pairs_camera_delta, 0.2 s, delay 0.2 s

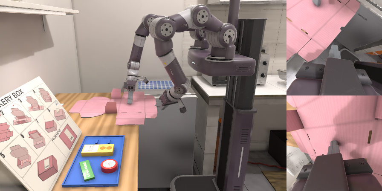R -80 38 1331, -9 99 -14, -1 14 99, 0. L 104 62 1207, -34 48 81, 87 -16 46, 0. Base. Camera 1378, -1 -95 -32

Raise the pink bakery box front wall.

R: position x=+1 y=+7 z=+2 rotation rx=+0.5 ry=+0.0 rz=+0.0 grip=+1 | L: position x=+4 y=+34 z=+28 rotation rx=+2.8 ry=-4.0 rz=+0.6 grip=+1 | base forward=+0 left=+0 turn_left=+0.0
